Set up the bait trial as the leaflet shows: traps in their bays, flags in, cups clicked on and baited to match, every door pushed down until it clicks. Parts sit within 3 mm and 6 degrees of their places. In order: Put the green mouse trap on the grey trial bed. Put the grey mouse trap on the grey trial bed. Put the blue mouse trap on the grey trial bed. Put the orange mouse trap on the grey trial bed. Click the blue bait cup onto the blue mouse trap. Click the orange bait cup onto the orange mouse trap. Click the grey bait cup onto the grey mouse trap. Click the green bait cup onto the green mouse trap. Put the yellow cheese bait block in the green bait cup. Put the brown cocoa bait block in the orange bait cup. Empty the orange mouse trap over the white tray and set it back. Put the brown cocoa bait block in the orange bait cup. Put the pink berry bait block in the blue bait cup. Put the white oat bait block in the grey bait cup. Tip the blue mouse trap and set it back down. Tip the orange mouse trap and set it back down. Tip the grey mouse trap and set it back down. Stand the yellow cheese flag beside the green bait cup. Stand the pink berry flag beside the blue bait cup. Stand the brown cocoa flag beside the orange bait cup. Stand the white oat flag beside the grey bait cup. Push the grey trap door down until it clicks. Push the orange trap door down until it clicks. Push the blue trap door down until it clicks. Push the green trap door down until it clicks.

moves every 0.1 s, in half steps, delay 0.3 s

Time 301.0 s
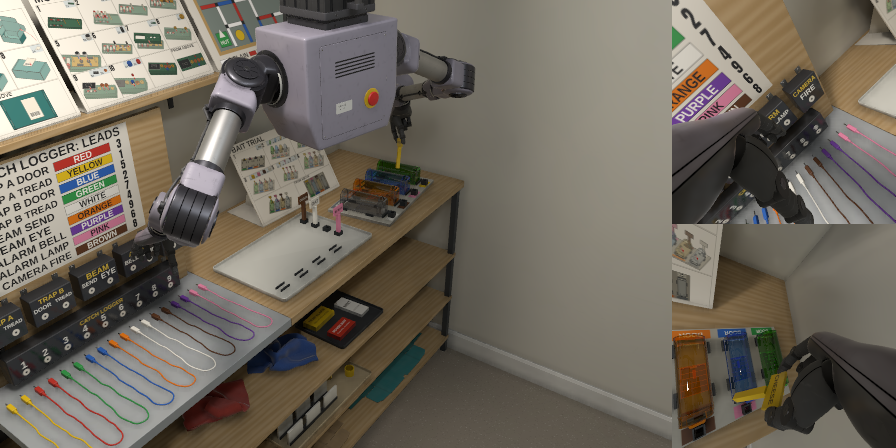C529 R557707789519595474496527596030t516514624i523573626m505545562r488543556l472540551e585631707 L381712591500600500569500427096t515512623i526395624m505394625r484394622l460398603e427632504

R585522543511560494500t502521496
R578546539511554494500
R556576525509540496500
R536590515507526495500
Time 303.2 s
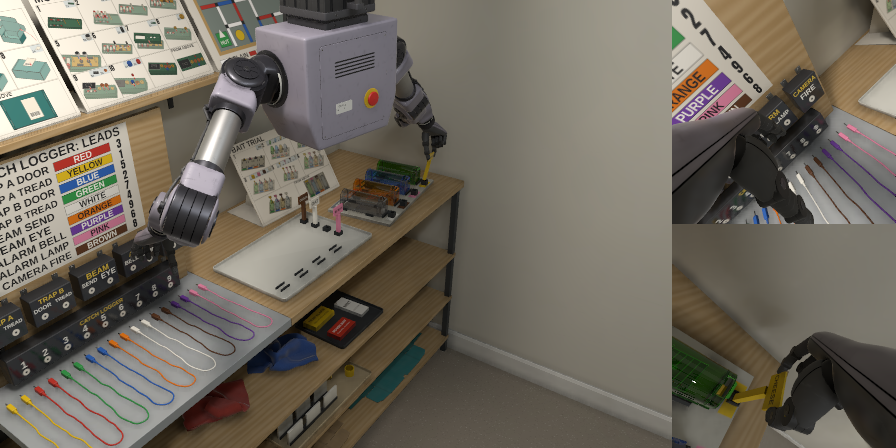C529 R585730802507597479559513579030t515514624i523573626m505545562r488543556l472540551e552650718 L381712591500600500569500427096t515512623i526395624m505394625r484394622l460398603e427632504

R465506491510500467500
R477504494508500479500
hold
hold
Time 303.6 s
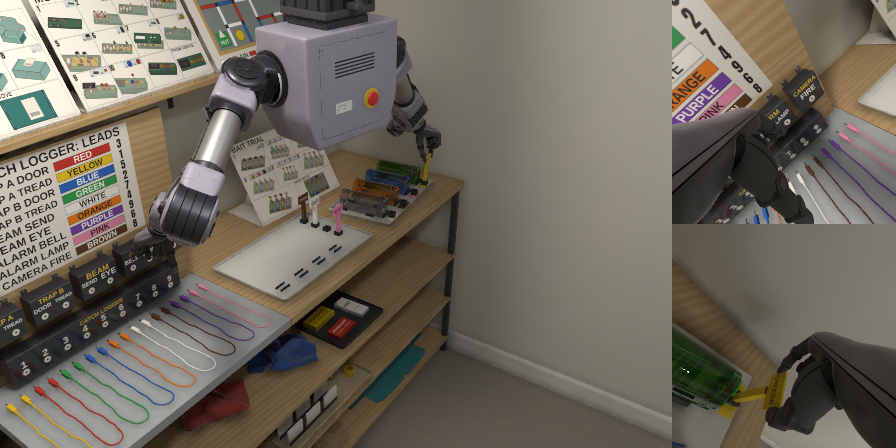C529 R581731801523596483560499580030t514514624i523573626m505545562r488543556l472540551e551654713 L381712591500600500569500427096t515512623i526395624m505394625r484394622l460398603e427632504

hold
R500508500t503516498i498484496
R500514500t501505500i499494499
R500514500t500499500i500501500
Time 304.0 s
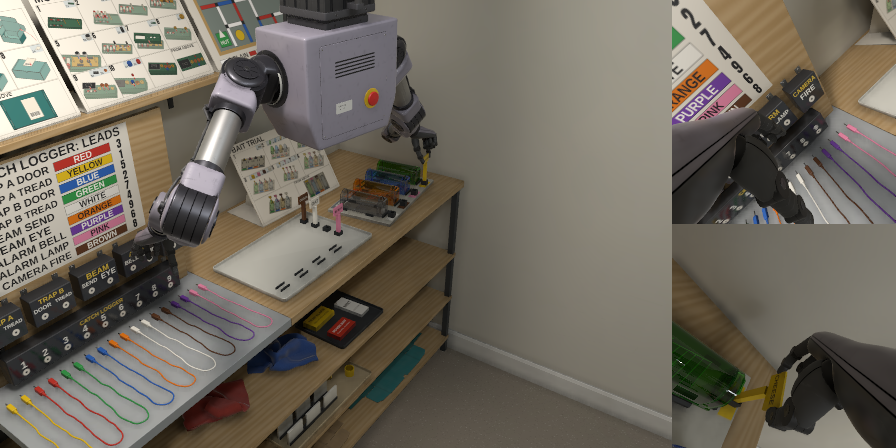C529 R579731801529595486560493580030t514514624i523573626m505545562r488543556l472540551e549657711 L381712591500600500569500427096t515512623i526395624m505394625r484394622l460398603e427632504

hold
R500490502i500501500
R500476500t500499500i500501500
R498460498500496500500t500497500i500503500
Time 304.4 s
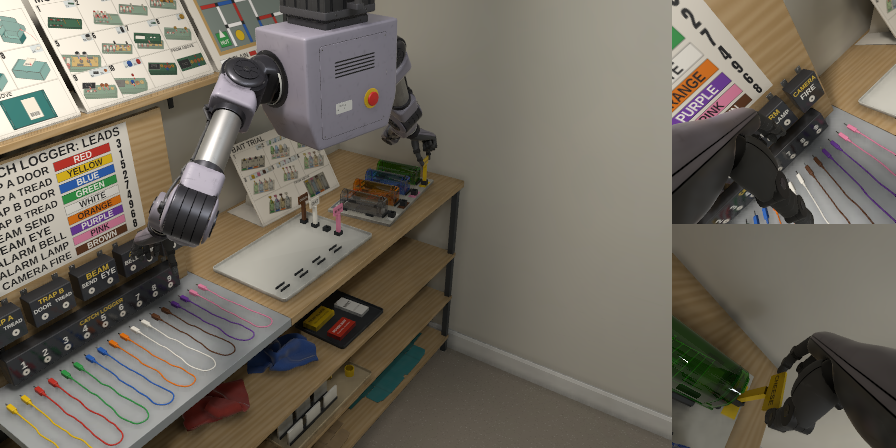C529 R579733801529595486560494580032t514513624i523574626m505545562r488543556l472540551e547657712 L381712591500600500569500427096t515512623i526395624m505394625r484394622l460398603e427632504

R490454488498488500500t500494500i501508500m500499503r500499503l500499502
R470466468492472500500t501492500i501511500m500499506r500499505l500499504
R449486447483456503500t501491500i501512500r500499506l500499505
R437498435479444504500t500490500i501511500m500500506r500499506l500499505
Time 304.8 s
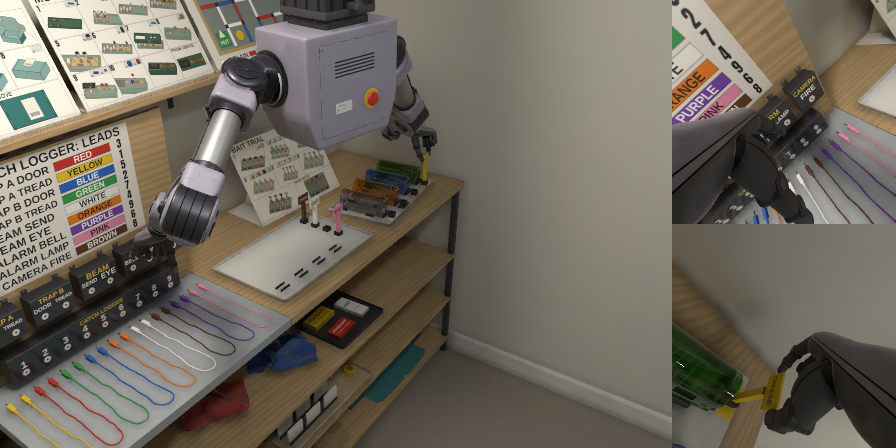C529 R579728801530595487559493581035t514511624i523577626m505545562r488543556l472540551e552657710 L381712591500600500569500427096t515512623i526395624m505394625r484394622l460398603e427632504

R436500433479440504500t500490500i501510500m500500506r500499505l500499504
R434500430481438504500t500492500i501508500m500499505r500499504l500499503
R434500430481438504500t500497500l500499502
R436500433483438505500m500500502
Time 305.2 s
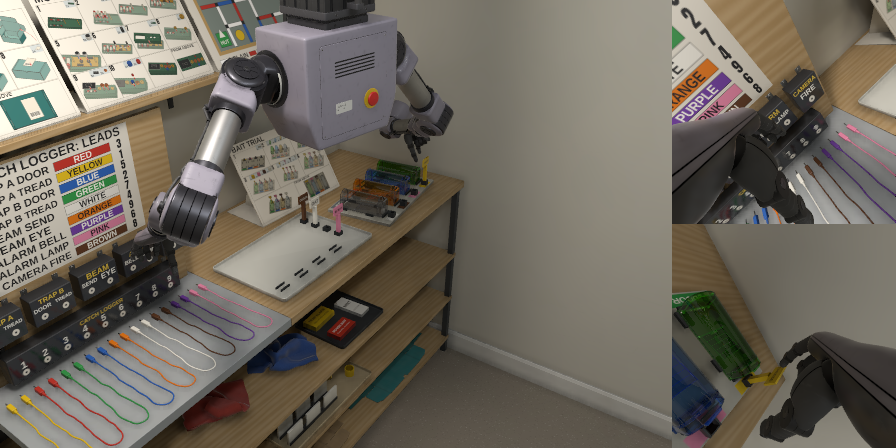C529 R569724790533593487530503595053t515500624i525591626m505544570r489541563l473539556e569656699 L381712591500600500569500427096t515512623i526395624m505394625r484394622l460398603e427632504

R436500433483436505500m500500501
R436500431485434505500
R436500433487436506500
R436500431487434506500
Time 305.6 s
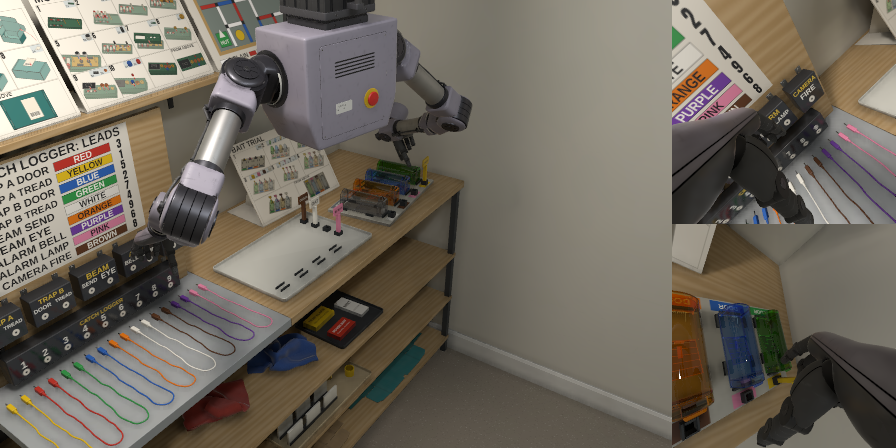C529 R554724774537593492481516597061t515495624i525598626m505544574r489540566l473538559e584648690 L381712591500600500569500427096t515512623i526395624m505394625r484394622l460398603e427632504

R436500431488434508500
R437498433490432508500
R437498433490432508500
R437498433492434509500
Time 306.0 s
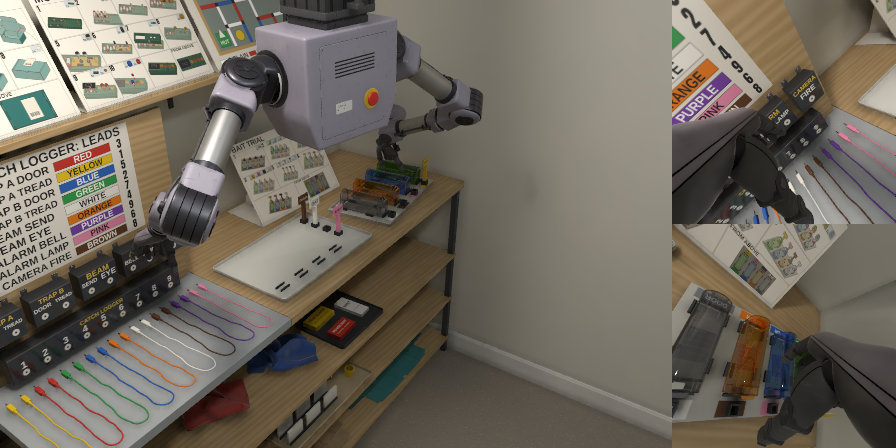C529 R541724761536593501440522577061t515495624i525598626m505544574r489540566l473538559e591642687 L381712591500600500569500427096t515512623i526395624m505394625r484394622l460398603e427632504

R439498433494434511500
R439500433496434511500
R439500433497434514500
R437500433497432514500
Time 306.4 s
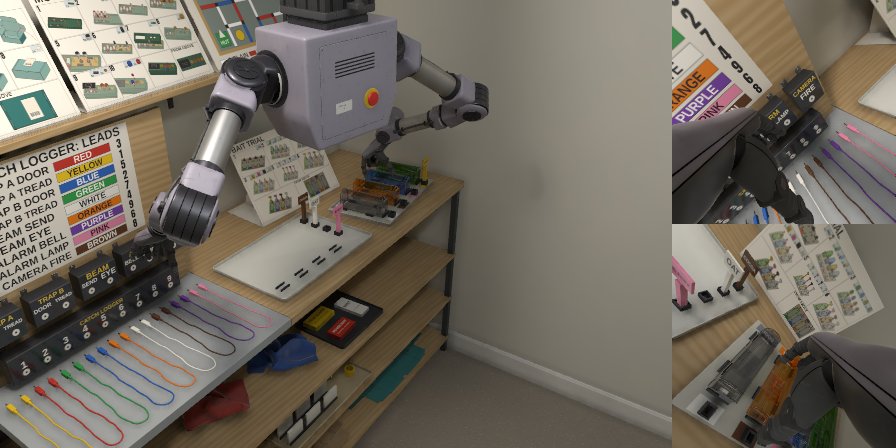C529 R529724749529595510413522544061t515495624i525598626m505544574r489540566l473538559e593640685 L381712591500600500569500427096t515512623i526395624m505394625r484394622l460398603e427632504

R441498434499434514500
R439498435501434516500
R441500434501436518500
R439500433500436520500
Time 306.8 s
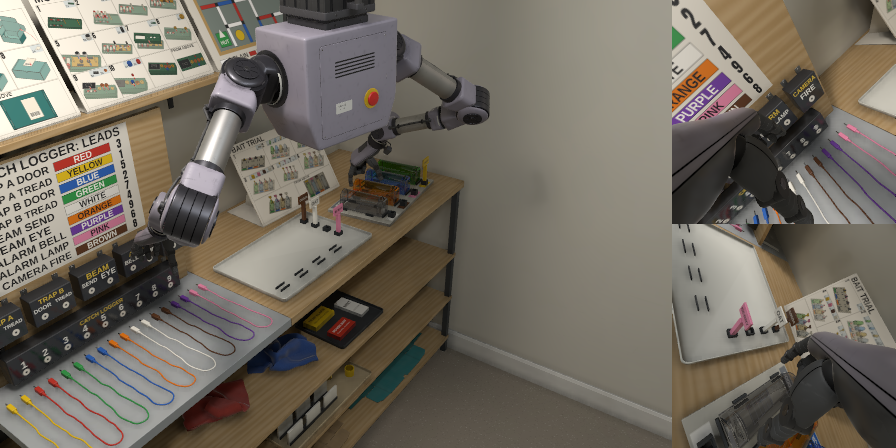C529 R516724735514597520401514499061t515495624i525598626m505544574r489540566l473538559e593642682 L381712591500600500569500427096t515512623i526395624m505394625r484394622l460398603e427632504

R439498435502436521500
R441500438504438521500
R447504445504446521500
R461516460503462515500
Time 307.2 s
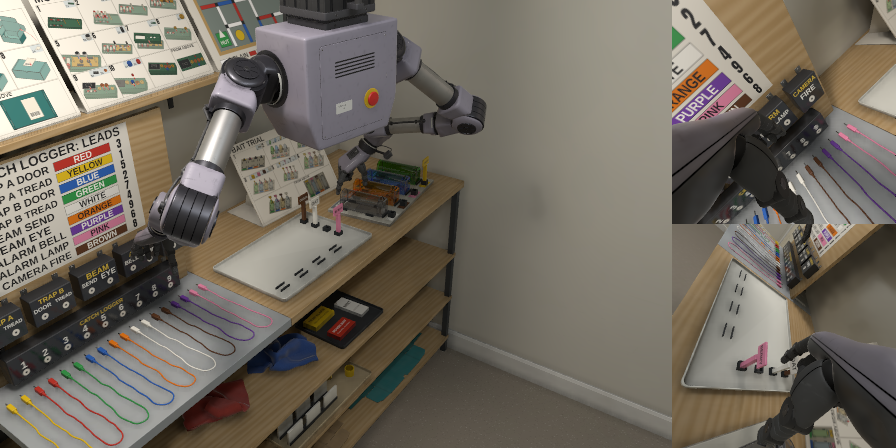C529 R504723721492597522411503455061t515495624i525598626m505544574r489540566l473538559e590648679 L381712591500600500569500427096t515512623i526395624m505394625r484394622l460398603e427632504

R476526477500478508500
R491522492499492504500
hold
hold
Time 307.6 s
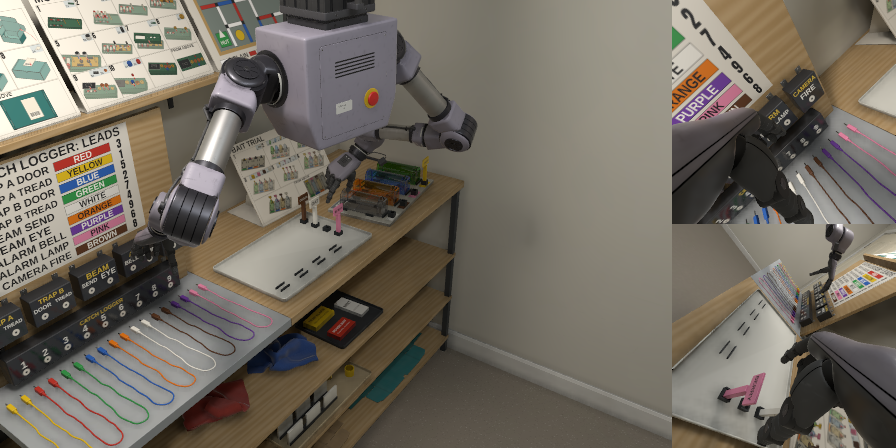C529 R493726711473594519431495428061t515495624i525598626m505544574r489540566l473538559e580660671 L381712591500600500569500427096t515512623i526395624m505394625r484394622l460398603e427632504

hold
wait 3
R502514498t501504500i500497500
R505530497500498500500t500507500i499493500
R503536496t500510500i499491500
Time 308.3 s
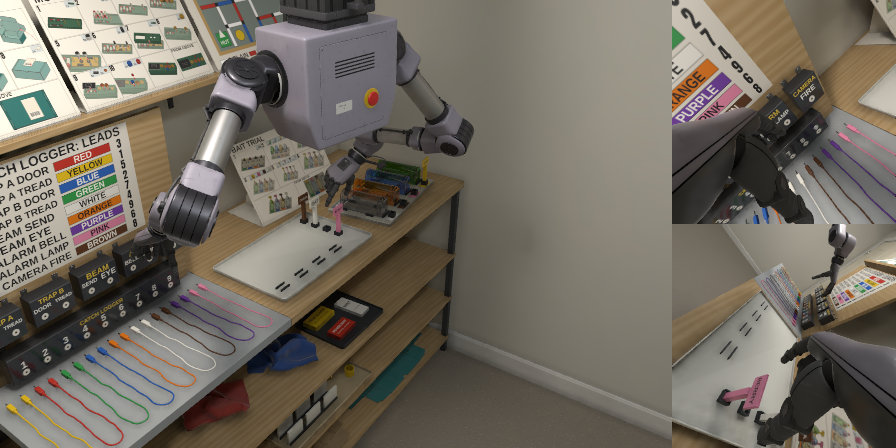C529 R493727711472594519432494427061t515495624i525598626m505544574r489540566l473538559e579661670 L381712591500600500569500427096t515512623i526395624m505394625r484394622l460398603e427632504

R500532498t500510500i499490500
R500526500t500511500i499490500
R500522498t500511500i499489500
R500512500t500511500i499489500
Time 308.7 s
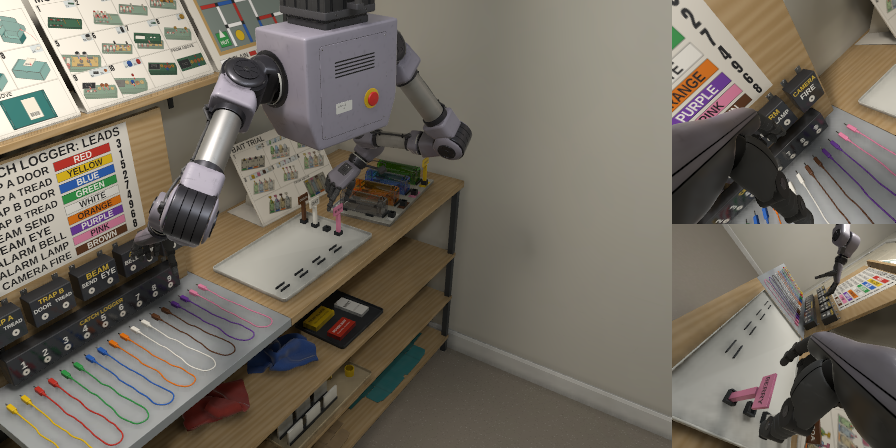C529 R493732710472594519432494427051t515502624i525591626m505544574r489540566l473538559e577663668 L381712591500600500569500427096t515512623i526395624m505394625r484394622l460398603e427632504

Rt500510500i499489500
Rt500508500i500495500
Rt501502500i500493499m500500499
Rt502510498i499486497m500500497r500500497l500500498
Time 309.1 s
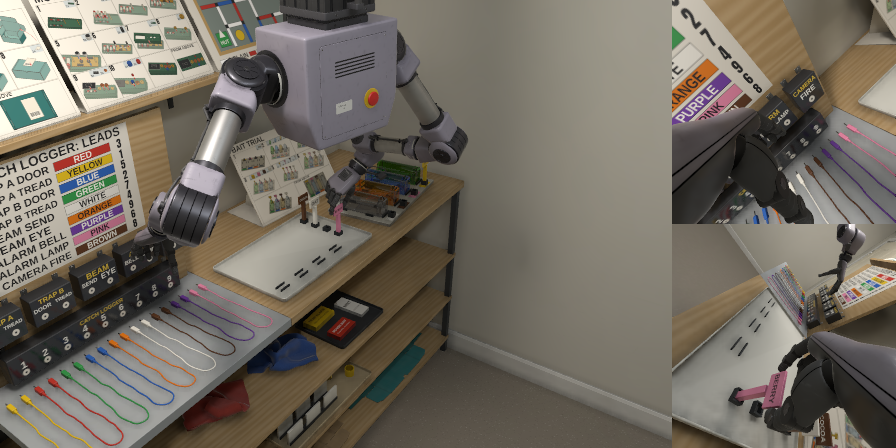C529 R493736710472594519432494427031t515514625i523578626m505544574r489540566l473538559e574665666 L381712591500600500569500427096t515512623i526395624m505394625r484394622l460398603e427632504

Rt502517497i498479495
R500498500t502519496i499482495m500500497r500500497l500500497
R500488500t502522496i498479495m500500497r500500497
R500474500m500500497l500500498
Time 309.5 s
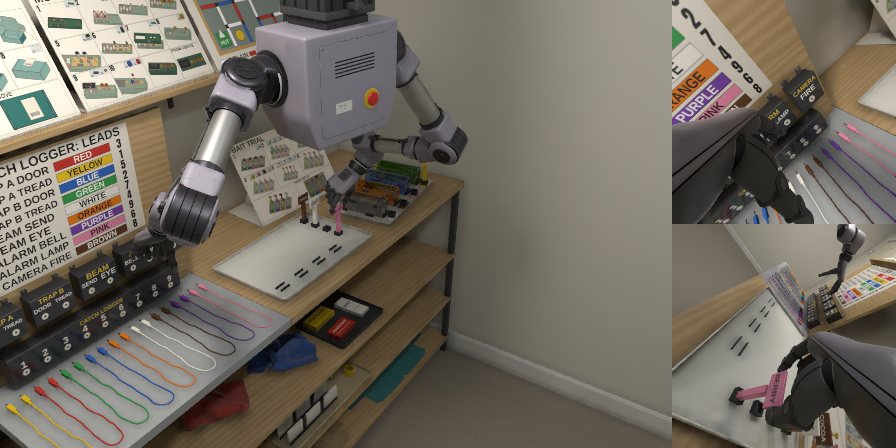C529 R493736710472594519432494427029t515515625i523575626m505544573r489540565l473538559e574665667 L381712591500600500569500427096t515512623i526395624m505394625r484394622l460398603e427632504

R502458502m500500497r500500497l500500498
R502446502498502498500m500500497r500501497l500500498
R507426516494510491500
R513414529489520484500t504522496m500500497r500501497l500501498
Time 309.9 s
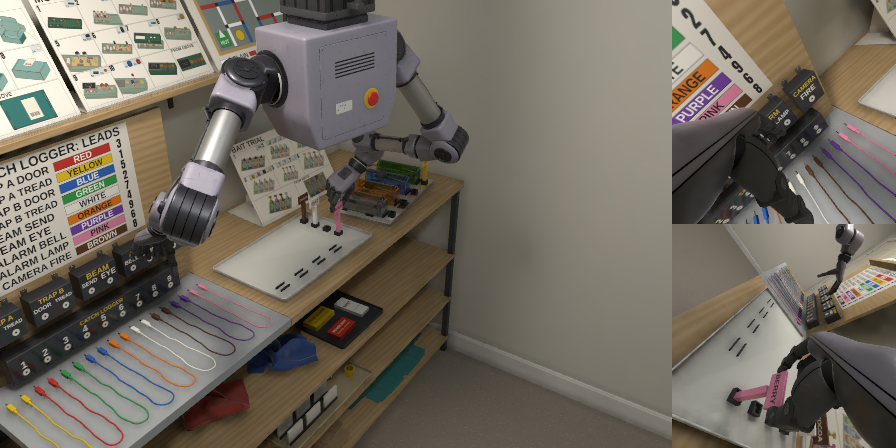C529 R493734710472594519432494427028t514516624i523574626m505544569r489540561l473538556e576664667 L381712591500600500569500427096t515512623i526395624m505394625r484394622l460398603e427632504

R522430547483532474500
R528458558478542467500m500500497r500501498l500501498
R532482567477550463500
R536492568479552461500
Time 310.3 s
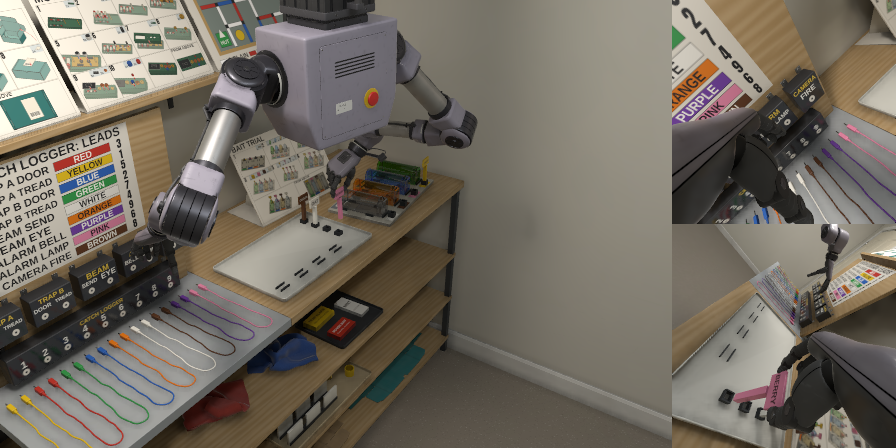C529 R496718714481597516425497434028t513516624i523574626m505544566r488541557l473538553e586651682 L381712591500600500569500427096t515512623i526395624m505394625r484394622l460398603e427632504

R536496566483554462500m500501499r500501500l500501499
R536496566484556464500
R539496564488556465500
R541496563490558468500
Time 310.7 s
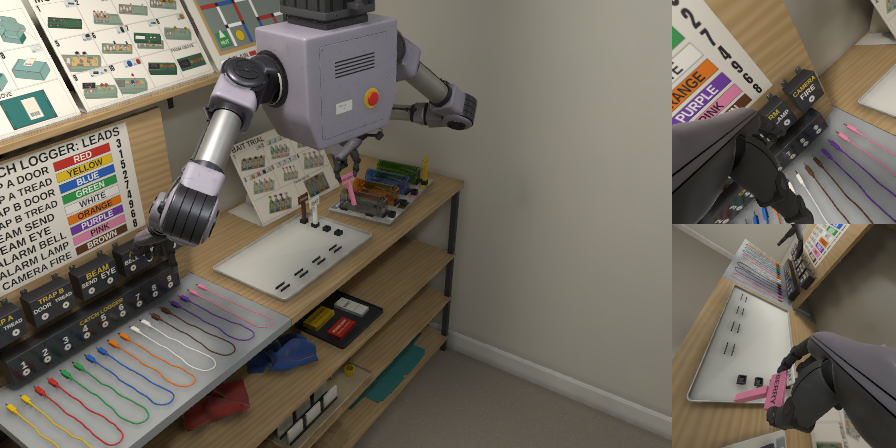C529 R503714725507600504409508458028t513516624i523574626m505544563r488542556l473539552e584648690 L381712591500600500569500427096t515512623i526395624m505394625r484394622l460398603e427632504

R544498559492558468500
R546498560496558469500
R546498558497558471500
R548498556501560472500t505522496l500501500
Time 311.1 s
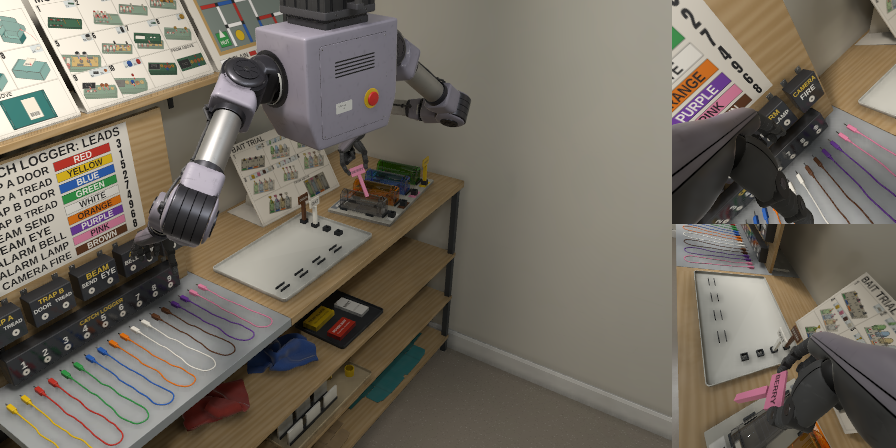C529 R513713739531594484405531500029t513516624i523574626m505545563r488543556l472540551e580648697 L381712591500600500569500427096t515512623i526395624m505394625r484394622l460398603e427632504

R553496555503560474500
R553496551505560474500
R558496550508562477500
R558496546512562478500
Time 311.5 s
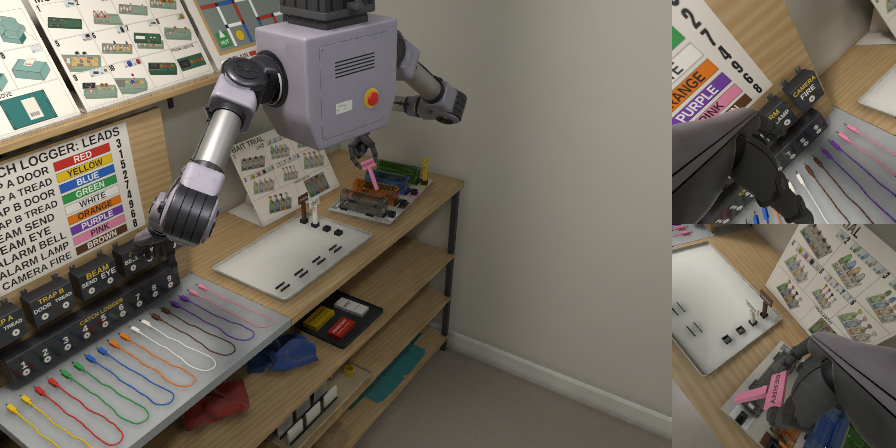C529 R522712749538587469418548532029t514516624i523574626m505545563r488543556l472540551e579647700 L381712591500600500569500427096t515512623i526395624m505394625r484394622l460398603e427632504

R563496545514560478500
R563496545516560481500
R563496541518560483500
R566496537519560483500
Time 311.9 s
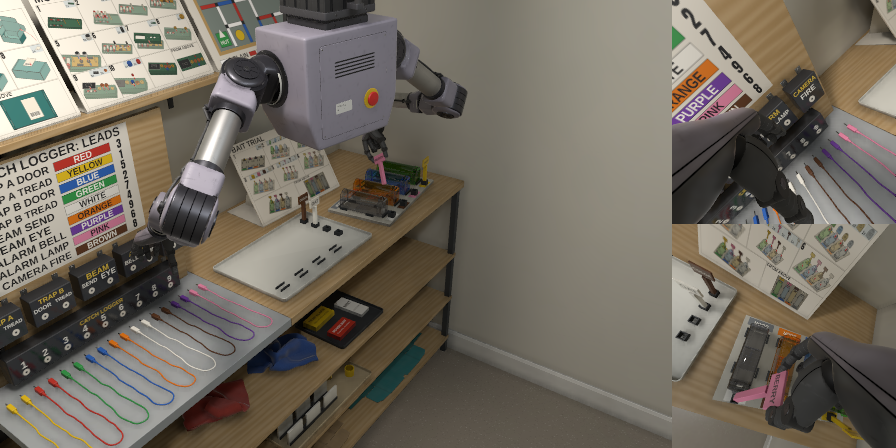C529 R533711759536583456449556565029t515515624i523574626m505545563r488543556l472540551e580643702 L381712591500600500569500427096t515512623i526395624m505394625r484394622l460398603e427632504

R569494536523560486500
R569494534527558487500
R569494532529556489500
R569498532531558490500
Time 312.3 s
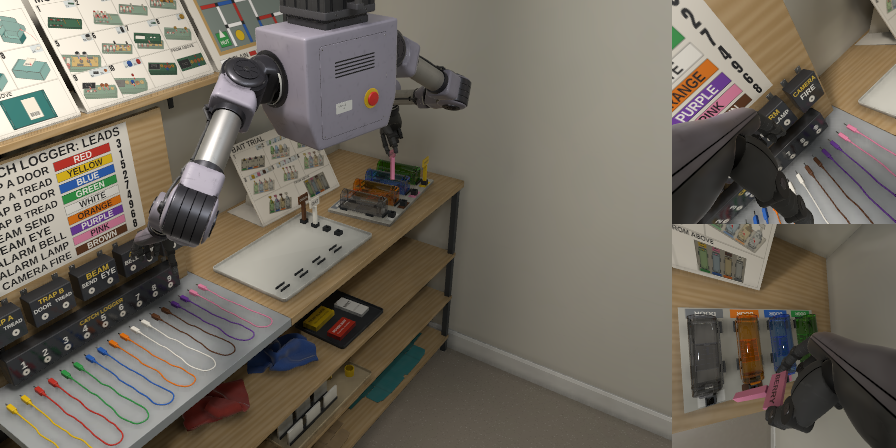C529 R548710768524585453495550587029t515515624i523574626m505545563r488543556l472540551e585635705 L381712591500600500569500427096t515512623i526395624m505394625r484394622l460398603e427632504

R570510530534556492500
R566530527534552494500
R553558520527540495500
R534580513519526497500
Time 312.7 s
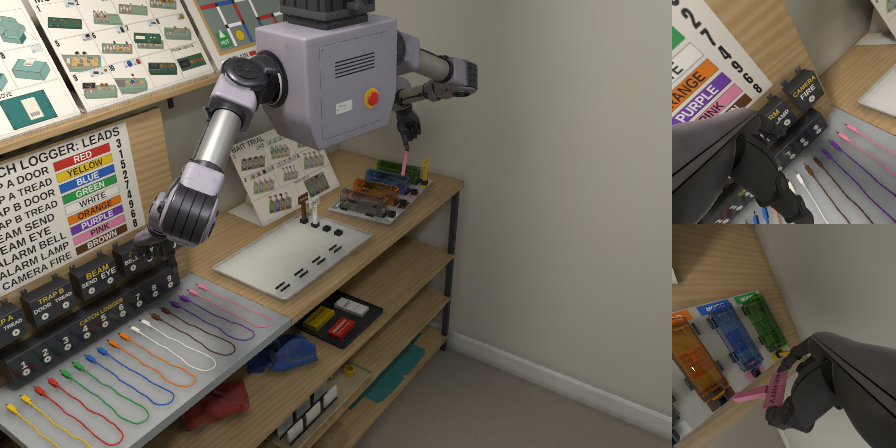C529 R560710775515591461530533590029t515515624i523574626m505545563r488543556l472540551e588628705 L381712591500600500569500427096t515512623i526395624m505394625r484394622l460398603e427632504

R514578503511514498500
R504556501
R498530500
hold
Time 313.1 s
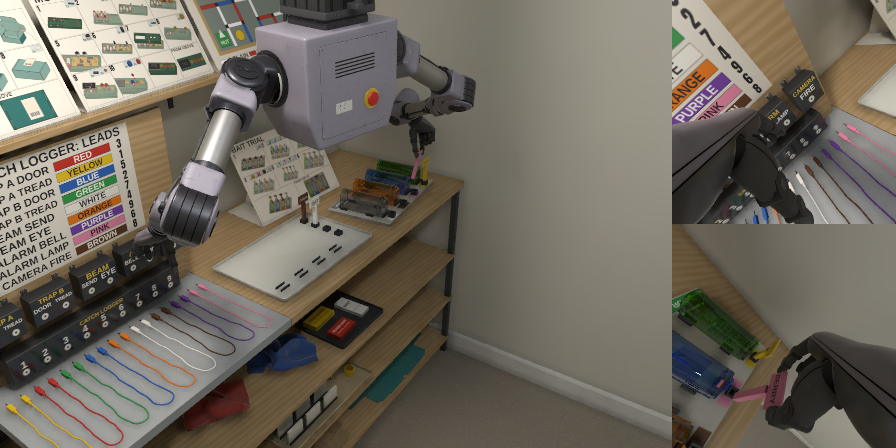C529 R571720780508597476556516581029t515515624i523574626m505545563r488543556l472540551e584641699 L381712591500600500569500427096t515512623i526395624m505394625r484394622l460398603e427632504

hold
hold
hold
hold
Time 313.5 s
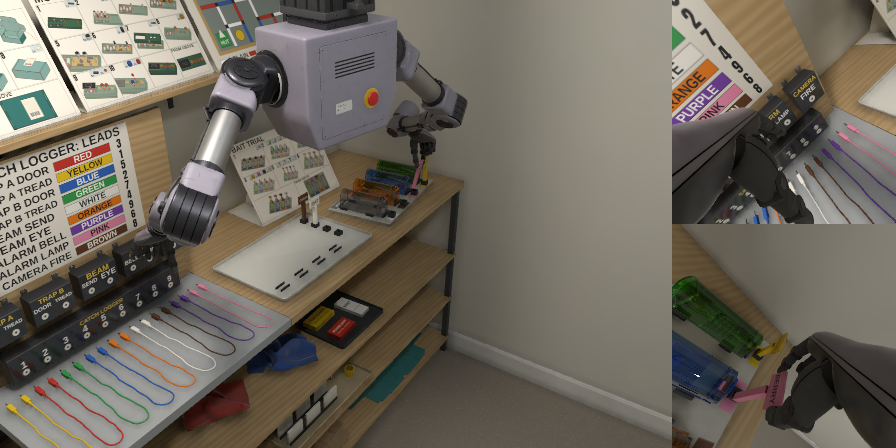C529 R572728780509597477558514580029t515515624i523574626m505545563r488543556l472540551e579649697 L381712591500600500569500427096t515512623i526395624m505394625r484394622l460398603e427632504

hold
R502508502502502502500
R506514503502504502500
R507516503
R507512503
R494506499504500489500
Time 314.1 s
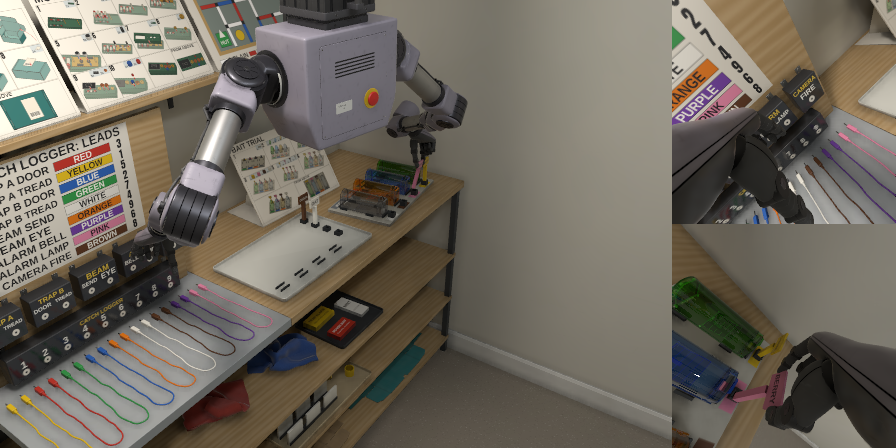C529 R572728780508597478558514580029t515515624i523574626m505545563r488543556l472540551e579650696 L381712591500600500569500427096t515512623i526395624m505394625r484394622l460398603e427632504

R477504494509500475500
R463506489510500467500
R465506489510500467500
R477504494506500479500
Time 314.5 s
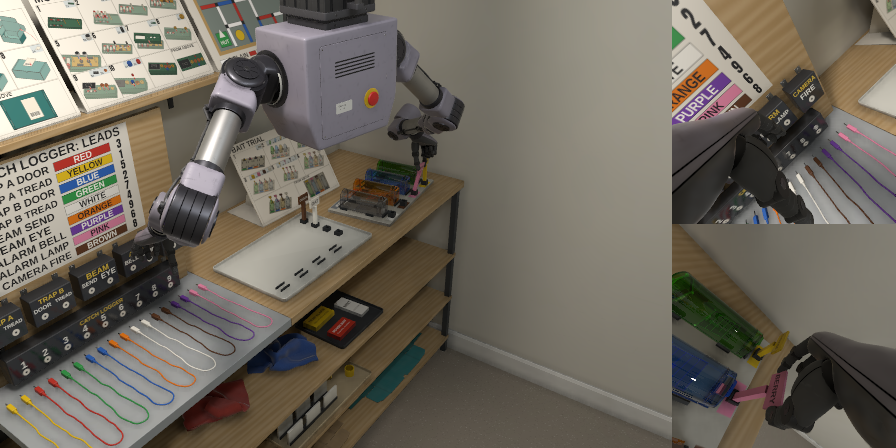C529 R572731780512597480560509580029t515515624i523574626m505545563r488543556l472540551e573655695 L381712591500600500569500427096t515512623i526395624m505394625r484394622l460398603e427632504

hold
hold
hold
R500508500t502517497i499484496
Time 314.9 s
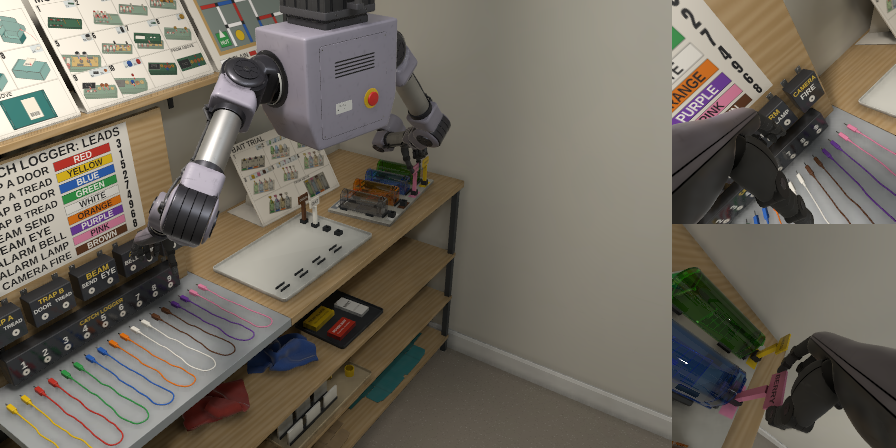C529 R567732779529595485560495580029t515515624i523574626m505545563r488543556l472540551e565663692 L381712591500600500569500427096t515512623i526395624m505394625r484394622l460398603e428632504

R500514500t501506499i500494499
R500514500t500499500i500501500
hold
R500490500t500499500i500501500
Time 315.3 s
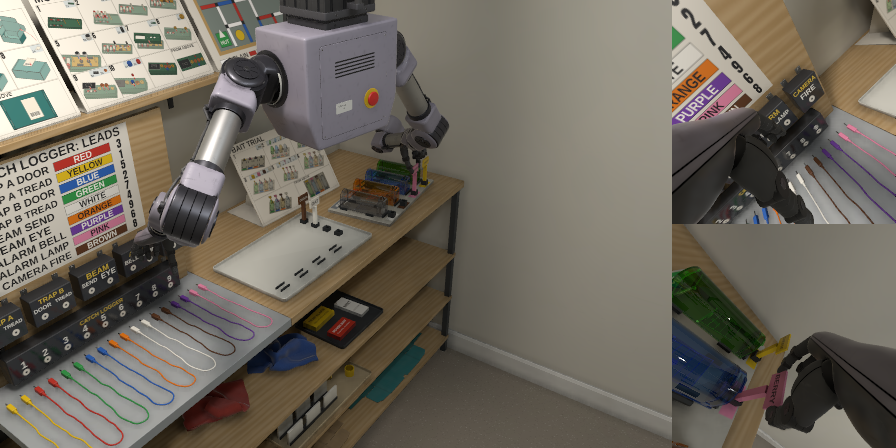C529 R567732779529594485560494580029t515515624i523574626m505545563r488543556l472540551e564663692 L381712591500600500569500427096t515512623i526395624m505394625r484394622l460398603e427632504

R500476500
R496460499500496500500t500497500i500503500
R487454493500488500500t501494500i501508500m500499503r500499503l500499502
R463464483500470500500t500491500i501511500m500499506r500499505l501498505
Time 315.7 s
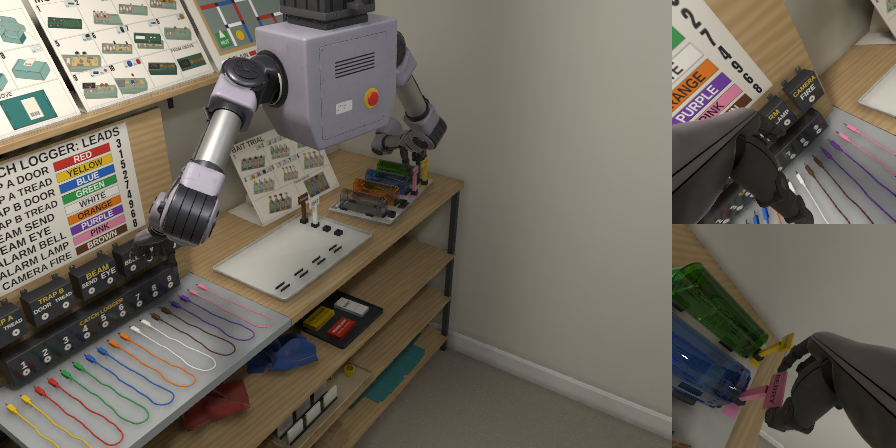C529 R567733779529594485560494580032t515513624i523576626m505545563r488543556l472540551e564664692 L381712591500600500569500427096t515512623i526395624m505394625r484394622l460398603e427632504

R441486470498452500500t500490500i501511500r500499505l501497506
R426498463498440500500t500490500i501510500m500500506r500499505l500498506
R422500463500434500500t500490500i501510500m500500506r500499504
R424500463500436500500t500492500i501508500r500498504
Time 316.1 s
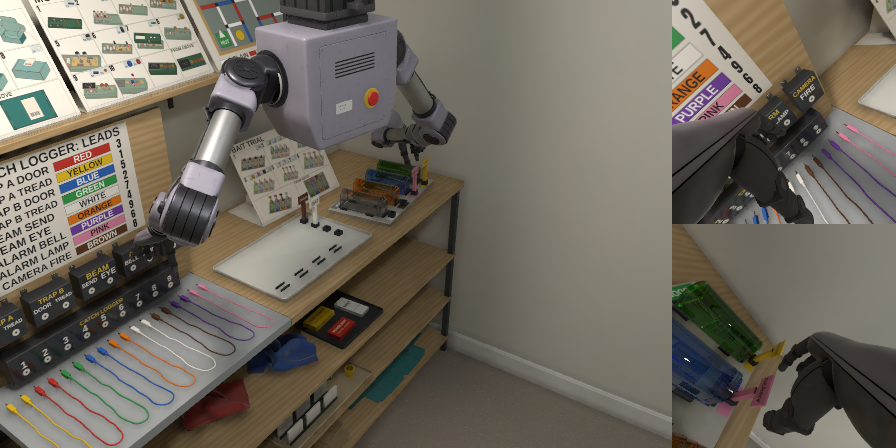C529 R564725778531594488552494585040t515508624i524583626m505544565r488542559l472539553e571660690 L381712591500600500569500427096t515512623i526395624m505394625r484394622l460398603e427632504

R424500463500436502500t500496500m500500503l500500501
R424500463500436502500
R426500463500436502500r500500501
R426500463500436502500
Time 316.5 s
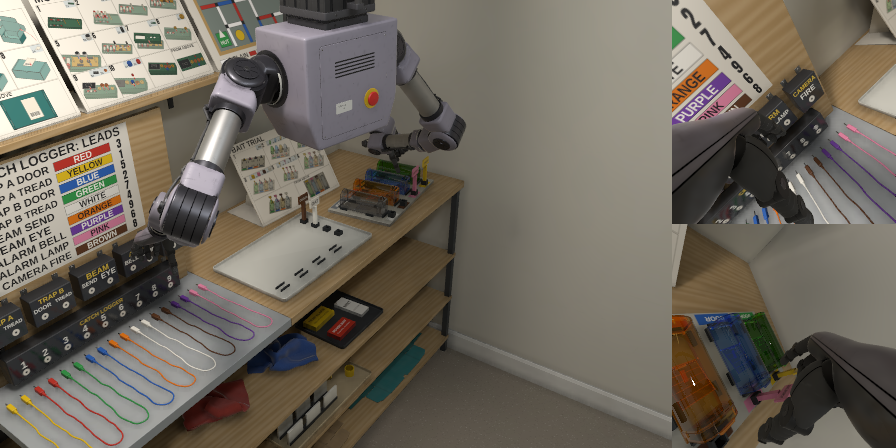C529 R548724770534594502510494599059t515496624i525596626m505543573r489541564l473537559e576661680 L381712591500600500569500427096t515512623i526395624m505394625r484394622l460398603e427632504

R426500463500436502500
R424500463500434502500
R425498465500436502500
R427498466500436502500
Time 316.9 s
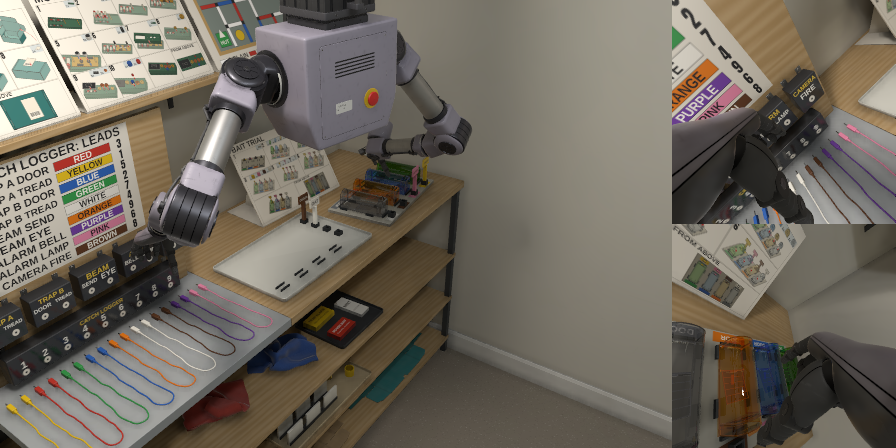C529 R532724763530594517466494594061t515495624i525598626m505543574r489540566l473537559e579661672 L381712591500600500569500427096t515512623i526395624m505394625r484394622l460398603e427632504

R425500465500434502500
R425500465500434502500
R425498465500436502500
R427498468500436502500
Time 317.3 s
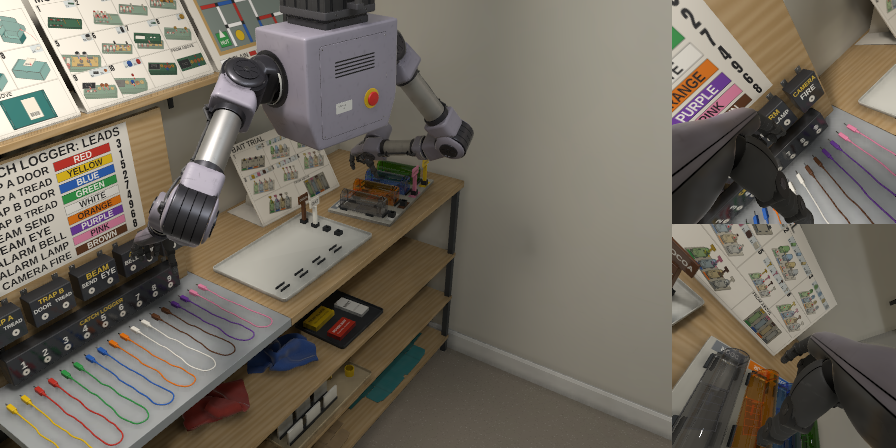C529 R517724756519594528428494569061t515495624i525598626m505543574r489540566l473537559e579662668 L381712591500600500569500427096t515512623i526395624m505394625r484394622l460398603e427632504

R427498468498436502500
R427498468498434500500
R425498467498434500500
R424500469498436502500
